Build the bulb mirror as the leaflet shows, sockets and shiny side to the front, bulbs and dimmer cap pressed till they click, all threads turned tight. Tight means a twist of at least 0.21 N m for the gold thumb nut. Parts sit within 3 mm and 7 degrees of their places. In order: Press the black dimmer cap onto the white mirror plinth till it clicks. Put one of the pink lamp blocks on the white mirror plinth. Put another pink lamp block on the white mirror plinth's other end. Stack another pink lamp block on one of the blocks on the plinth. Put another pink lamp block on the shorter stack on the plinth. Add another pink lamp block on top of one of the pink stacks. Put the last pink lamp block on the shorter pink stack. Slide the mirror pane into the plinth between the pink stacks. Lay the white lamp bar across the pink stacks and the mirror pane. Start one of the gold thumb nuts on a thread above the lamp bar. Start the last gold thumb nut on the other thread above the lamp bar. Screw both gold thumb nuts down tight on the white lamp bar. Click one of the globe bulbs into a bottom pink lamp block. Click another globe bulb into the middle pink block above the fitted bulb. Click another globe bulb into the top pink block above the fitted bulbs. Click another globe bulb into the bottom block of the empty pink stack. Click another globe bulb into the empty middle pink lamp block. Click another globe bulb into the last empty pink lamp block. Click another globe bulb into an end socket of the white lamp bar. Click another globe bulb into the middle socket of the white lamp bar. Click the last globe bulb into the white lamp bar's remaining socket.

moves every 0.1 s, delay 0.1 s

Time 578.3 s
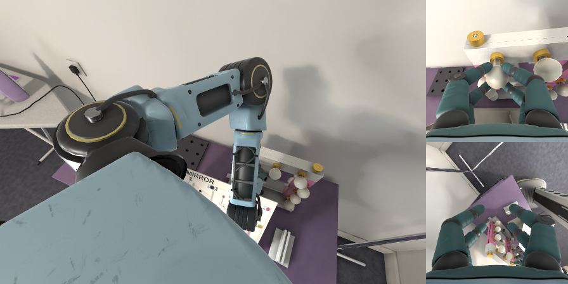C555 R617604243500600500415500447039t518473631i519528631m481527631r481473631e600562170 L530644321528552581592511461013t519514630i519485630m481485630r481515630e513562330 E552556

L499500501
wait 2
L500500503t499489496i501518491m501518492r501481491
L501500506t499482492i501529484m501529485r501471484
L502500508t500478489i501533479m501533480r501466479
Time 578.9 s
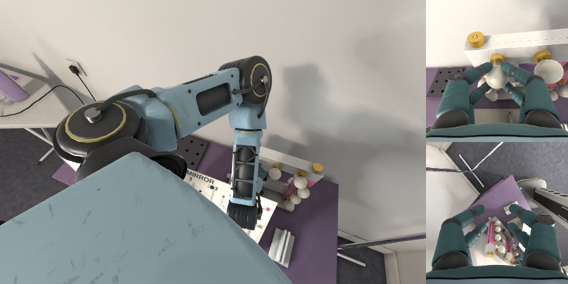C555 R618604243500600500415500447039t518473631i519528631m481527631r481473631e600562170 L530644322528552581592511461012t519514630i519486630m481485630r481515630e513561330 E552556

L502501509i501533479r501466479
L503501510i501532480m501533480r501467480e494498506
L503502512t499480490i501532480m501533480r501467479e493499507
L504502515e493498507
